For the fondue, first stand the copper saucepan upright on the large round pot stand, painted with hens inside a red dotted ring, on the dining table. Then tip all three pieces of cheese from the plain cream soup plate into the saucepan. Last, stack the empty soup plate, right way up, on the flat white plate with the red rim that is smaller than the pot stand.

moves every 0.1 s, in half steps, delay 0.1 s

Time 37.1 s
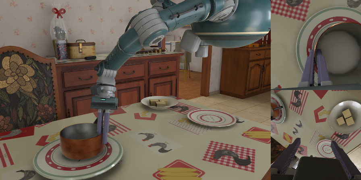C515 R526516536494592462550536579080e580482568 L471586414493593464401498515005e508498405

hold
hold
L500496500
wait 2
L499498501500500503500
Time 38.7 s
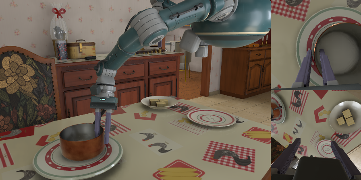C515 R526516536494592462550536579080e580482568 L471586414493593464401498514023e508498405

hold
L500498500
L500492500501500499500
L500472500
L500446500
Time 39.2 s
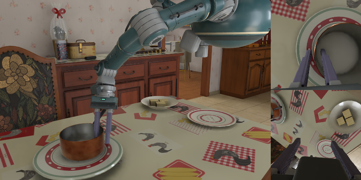C515 R526516536494592462550536579080e580482568 L471586414493593464401498514024e508497404

L500432508504504499500
L499434521514510497500
L501450537523518494492
L501466548530522492500
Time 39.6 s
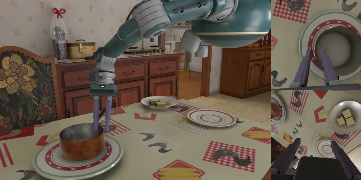C515 R526516536494592462550536579080e580482568 L471574416493595468402499517024e510492399

L504480559532526492500
L506486569534526494500
L510490576532528495500
L513492582532528498500
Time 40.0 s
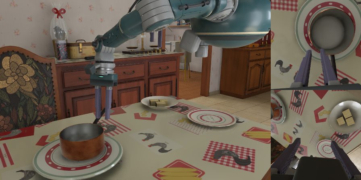C515 R526516536494592462550536579080e580482568 L472569427494599490406498533017e511489396

L519496587534528499500
L525500593533528501500
L530502598531528502500
L535504603533528504500
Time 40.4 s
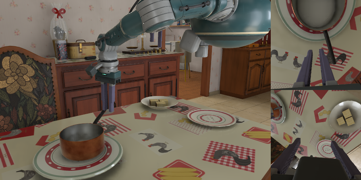C515 R526516536494592462550536579080e580482568 L475568443495599513414489549016e512490396

L542508604533528506500e495510511
L547512604531528508500
L554516605530528509500
L561518603531528511500
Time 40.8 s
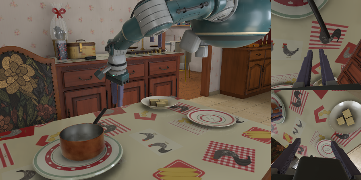C515 R526516536494592462550536579080e580482568 L482569464495594534425474561016e510492398

L567520603530528512500
L573522600531528514500
L578526597530528515500
L585528590529526516500
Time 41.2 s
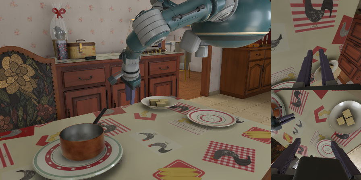C515 R526516536494592462550536579080e580482568 L495573484496585553440456567016e510499403

L588528585529526519500
L589528580529526522500
L588530573527524523500
L586532566526524525500
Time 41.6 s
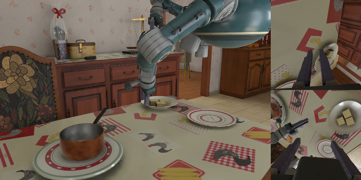C515 R526516536494592462550536579080e580482568 L512579501498573569459437566016e513512410

L580532558526524525500
L573532548526522528500
L559530537523520528500
L544526526519516524500
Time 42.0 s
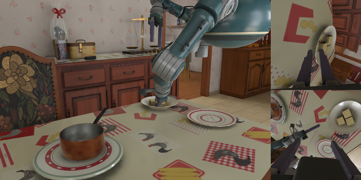C515 R526516536494592462550536579080e580482568 L528585514498559581481421558016e525526415

L527520518513512518500
L514516511509508511500
L506512506
hold
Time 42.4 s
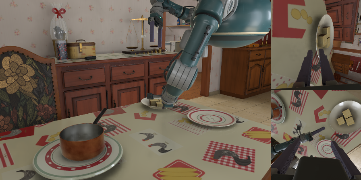C515 R526516536494592462550536579080e580482568 L535590518499551586497414551016e534532417

hold
hold
L499502504
L499506513
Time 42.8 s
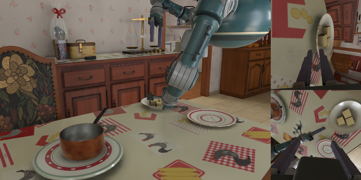C515 R526516536494592462550536579080e580482568 L535590518499550587497413550016e535533418

L499510524500498503500
L501514534
L501520542
L498522548
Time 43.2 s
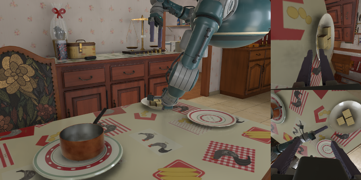C515 R526516536494592462550536579080e580482568 L535593523497550587498413550016e536534422

L497522547
L498520540500498500500
L499516530
L499510518
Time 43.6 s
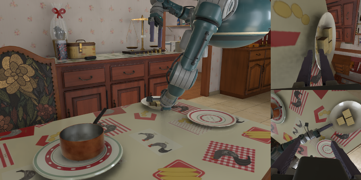C515 R526516536494592462550536579080e580482568 L534597532497550587498413550016e539536433

L500504508
hold
hold
L500502500500500500484
hold
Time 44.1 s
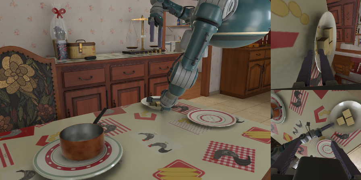C515 R526516536494592462550536579080e580482568 L534598533497550587498413550016e540536436

L500500500
hold
hold
hold
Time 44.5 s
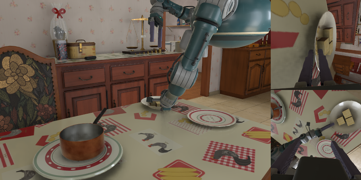C515 R526516536494592462550536579080e580482568 L534598533497550587498413550008e540536436

hold
hold
L500500500
L500492500
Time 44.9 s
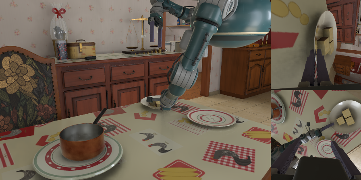C515 R526516536494592462550536579080e580482568 L534598533496550587498413550004e540536436

L499480499
L497458497
L496434496
L493422490
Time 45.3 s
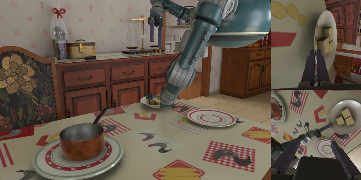C515 R526516536494592462550536579080e580482568 L534593532496552585497415552004e537535434

L490428485
L490444485
L493464490
L496480496
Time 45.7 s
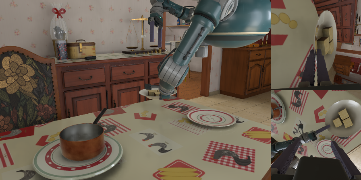C515 R526516536494592462550536579080e580482568 L532582529497552586498414552004e529531427

hold
hold
hold
L494488492
L488478478
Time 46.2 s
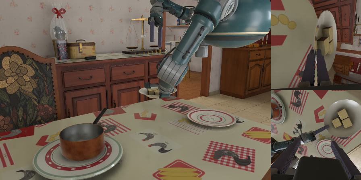C515 R526516536494592462550536579080e580482568 L532580529497551586498414551004e528530426

L471462455
L455452437
L438446426503498500500
L428448419503496500500
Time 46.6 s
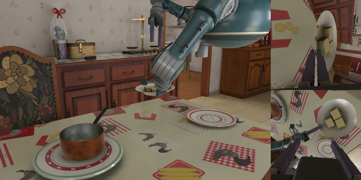C515 R526516536494592462550536579080e580482568 L526573519497551586498414551004e523525417

L422452417
L422458414504496501500
L420460412504496501500
L420464410503494500500
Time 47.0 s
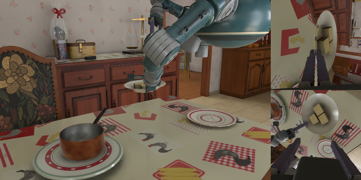C515 R526516536494592462550536579080e580482568 L511565502495551586497414551004e516511403

L419466408
L420468407503494500500
L423470404503494500500
L426474398501492501500
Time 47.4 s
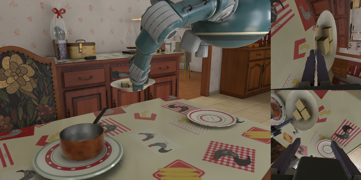C515 R526516536494592462550536579080e580482568 L497559484493551586495414551004e515495393

L430474397
L436476394501494501500
L438476391500492500500
L443476387497492500500
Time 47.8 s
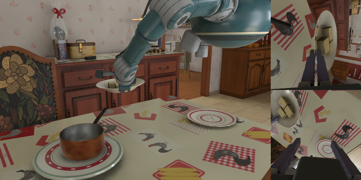C515 R526516536494592462550536579080e580482568 L485555464490551585494414551004e520487386

L447474385493492499500
L452474382490492499500
L458476382489490500500
L464478379489490500500
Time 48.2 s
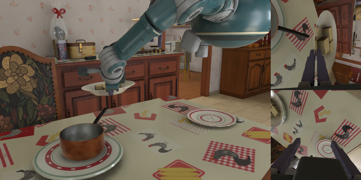C515 R526516536494592462550536579080e580482568 L476551442487557581490418556004e526484381

L472480376487490499500
L481482376489490497500
L488484374487490499500
L493486374486490497500
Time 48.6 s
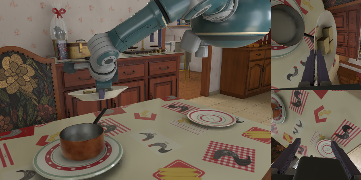C515 R526516536494592462550536579080e580482568 L472548418484565574485424564004e529482378

L502490371486488497500
L509494373486486497500
L519498374483484498500
L527504376480484495500
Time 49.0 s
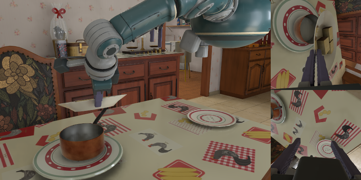C515 R526516536494592462550536579080e580482568 L473547394481574565479432570004e530481377

L533514390479482493500
L534520413480482492500
L524522446486486495500
Re501500499 L512516476494492497500e510506496
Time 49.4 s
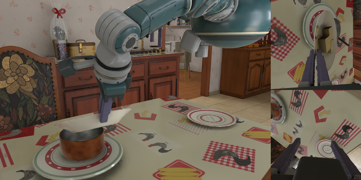C515 R526516536494592462550536579080e580482568 L479550374479584551467445577004e532481376

L503508494
hold
hold
hold
hold
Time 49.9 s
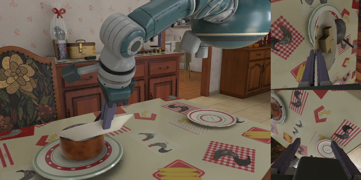C515 R526516536494592462550536579080e580482568 L480553372478585548465447577004e534481376

L499496501504500501500
L500494503
hold
L500494503503500503500
hold
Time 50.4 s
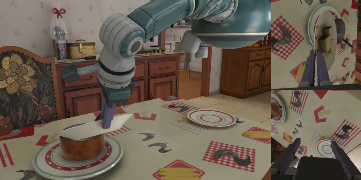C515 R526516536494592462550536579080e580482568 L480552372478584549465446577004e533482376

hold
hold
L497492503500502500500
L494488506497502497500
L489480509490504493500
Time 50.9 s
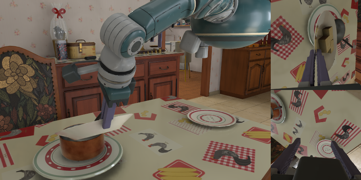C515 R526516536494592462550536579080e580482568 L480552373478585549465447577004e534481376

L482474510483506492500
L472468512479510491500
L465468511480514492500
L461470512480516492500
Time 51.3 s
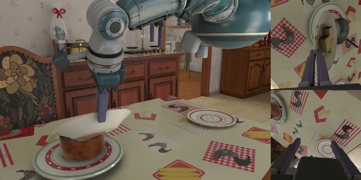C515 R526516536494592462550536579080e580482568 L477549374486591538465460585004e533479376

L458472512479518493500
L458474518479520493500
L458474521479520493500e449502542
L461476523477520495500e450496543
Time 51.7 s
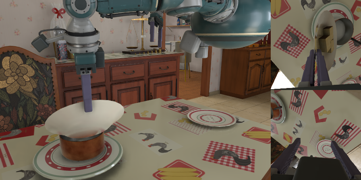C515 R526516536494592462550536579080e580482568 L469544376497597523474477594004e523481382

L462476525476520496500e454494545
Re500498503 L464478529476520496500e461494543
L467480532477520498500
L470478535477520498500
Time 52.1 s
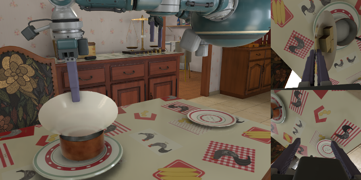C515 R526516536494592462550536579080e580481568 L462540381503600506487495599004e514481391

L471476536474520498500
L475476540473520499500
L478476543473518499500
L485478547473514499500
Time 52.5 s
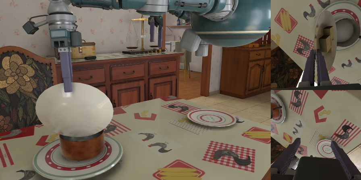C515 R526516536494592462550536579080e580481568 L456536388504599487501513599004e509480398

L488480550472510501500
Re499500501 L494484550472506501500e481492537
L498488545475502501500e481490540
L501490534480500500500
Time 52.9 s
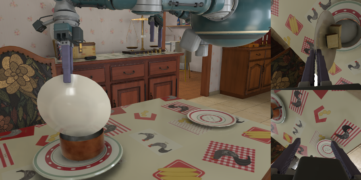C515 R526516536494592462550536579080e580481568 L454532398503594467508533594004e506479404

L502492521487500502500
L500496511
L500500503499500499500
L500500500497500497500
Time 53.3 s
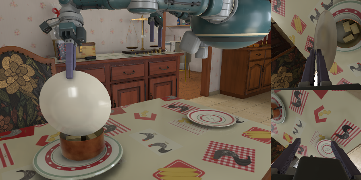C515 R526516536494592462550536579080e580482568 L454531403502590457508542590004e504478408

hold
hold
hold
hold
hold
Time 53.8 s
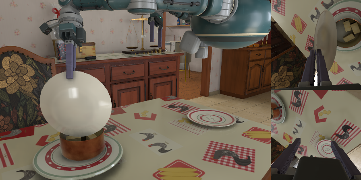C515 R526516536494592462550536579080e580482568 L454531403503590456509543590004e504478409

L499498499
L500498497499500499500
hold
hold
hold
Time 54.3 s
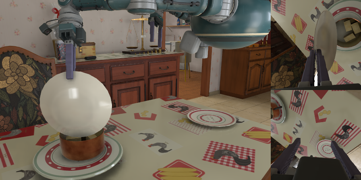C515 R526516536494592462550536579080e580482568 L454531402504590456509544589004e504478409

L499492501
L500484503500502500500
L507476513503508500500
L515472525507514501500
L526474539516522498500
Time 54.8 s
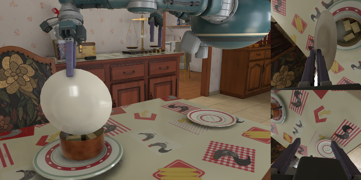C515 R526516536494592462550536579080e580482568 L455529403503590456511543590004e504478408

L532484550523526497500
L541494559528528494500
L545504566531526494500
L554512574532526489500
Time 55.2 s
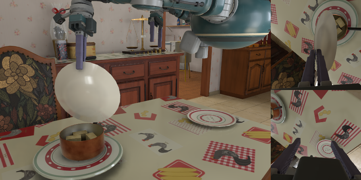C515 R526516536494592462550536579080e580482568 L460526413498595469526531592004e508477401

L562520582532526489500
L570528589532526487500
L577534593531526485500
L583538593529524484500
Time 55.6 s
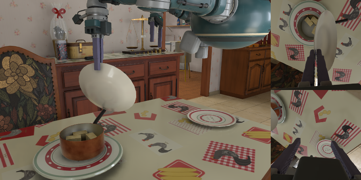C515 R526516536494592462550536579080e580482568 L472530428500600490544509590004e511479395

L585540593529524484500
L588544587528522482500
L589548586527520484500
L594550582525520483500e497514503
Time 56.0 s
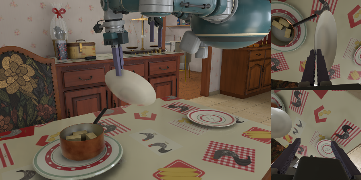C515 R526516536494592462550536579080e580482568 L488538446509599508557488581004e512482394

L595550577524520481500
L596552573524518481500
L598554569524518481500
L600556566522518480500
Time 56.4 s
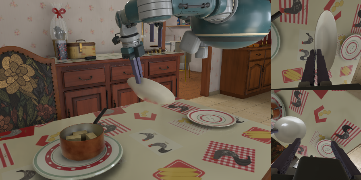C515 R526516536494592462550536579080e580482568 L506548461521595521565470570004e511485395

L600556563522518477500
L602558559522516477500
L603560555522516477500
L604562550521516478500
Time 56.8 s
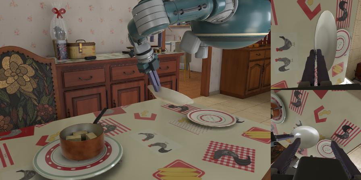C515 R526516536494592462550536579080e580482568 L525559473537588531567452556004e509493401

L603564546521516476500e501558542
L601566542519516474500
L601570536521518473500
L600572535522518471500
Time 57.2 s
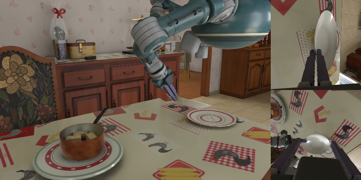C515 R526516536494592462550536579080e580482568 L545572482553576537564436542004e509504409

L594574529522518468500
L583574527519518468500
L565566521516516474500
L543552513510510484500
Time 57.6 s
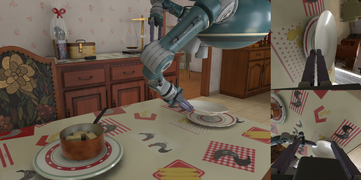C515 R526516536494592462550536579080e580482568 L563586488571559538554419524004e517521419

L520538505
L504522501503500497500
L499510499
L499506499
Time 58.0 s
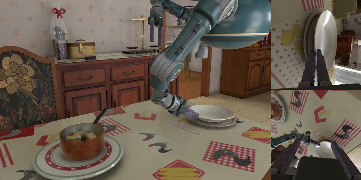C515 R526516536494592462550536579080e580482568 L569595490577552538549415518004e523528425

hold
hold
L500500500500500500500
hold
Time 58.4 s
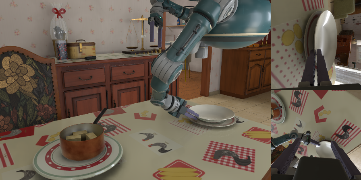C515 R526516536494592462550536579080e580482568 L569595490577551538548414517004e524528425

hold
hold
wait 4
L500500500500500500510
L500500500500500500509
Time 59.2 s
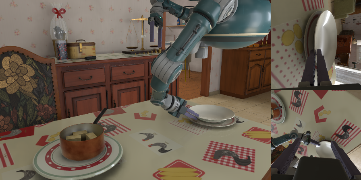C515 R526516536494592462550536579080e580482568 L569595490577551538548414517004e524528425

hold
hold
hold
L494496497
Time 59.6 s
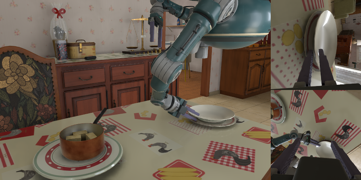C515 R526516536494592462550536579080e580482568 L569595490577551538548414517013e524528425

L484492493
L466480484
L451466476499500501532
L444452471
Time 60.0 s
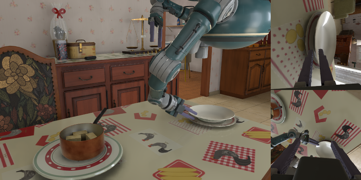C515 R526516536494592462550536579080e580482568 L564592488577551538548414517013e522527423

L446442473500500500500
L459444480
L476456488
L490474496
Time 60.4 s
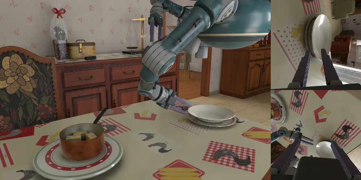C515 R526516536494592462550536579080e580482568 L555582483577552538549415518031e516520416

L497488500
hold
hold
hold
